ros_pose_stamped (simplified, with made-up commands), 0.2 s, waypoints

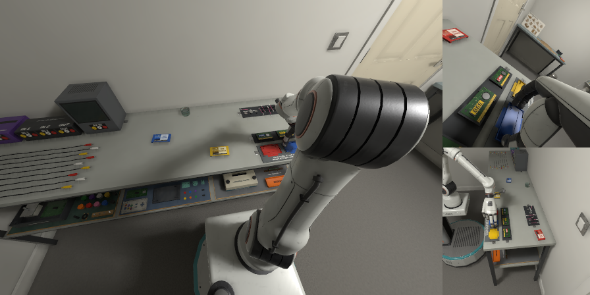R 461 -327 33, -1 0 -100, -2 -100 0, 75, tips 20 16 177, 33 109 178, 9 114 178, -15 61 80, -31 59 72. Base. Camera 16 143 636, 62 -10 -78, -16 -99 0
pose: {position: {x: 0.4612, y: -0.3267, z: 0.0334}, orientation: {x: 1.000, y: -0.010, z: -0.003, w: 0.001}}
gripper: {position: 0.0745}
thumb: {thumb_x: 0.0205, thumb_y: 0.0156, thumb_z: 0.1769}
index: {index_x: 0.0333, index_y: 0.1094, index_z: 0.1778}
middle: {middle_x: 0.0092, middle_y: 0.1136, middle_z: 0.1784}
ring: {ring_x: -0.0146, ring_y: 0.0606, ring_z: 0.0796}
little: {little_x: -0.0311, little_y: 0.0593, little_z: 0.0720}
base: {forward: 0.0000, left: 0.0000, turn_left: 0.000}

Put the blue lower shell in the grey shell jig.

pose: {position: {x: 0.4609, y: -0.3265, z: 0.0329}, orientation: {x: 1.000, y: -0.010, z: -0.004, w: 0.001}}
gripper: {position: 0.0596}
thumb: {thumb_x: 0.0218, thumb_y: 0.0294, thumb_z: 0.1760}
index: {index_x: 0.0328, index_y: 0.1036, index_z: 0.1771}
middle: {middle_x: 0.0089, middle_y: 0.1057, middle_z: 0.1769}
ring: {ring_x: -0.0145, ring_y: 0.0602, ring_z: 0.0798}
little: {little_x: -0.0305, little_y: 0.0592, little_z: 0.0719}
base: {forward: 0.0000, left: 0.0001, turn_left: 0.000}
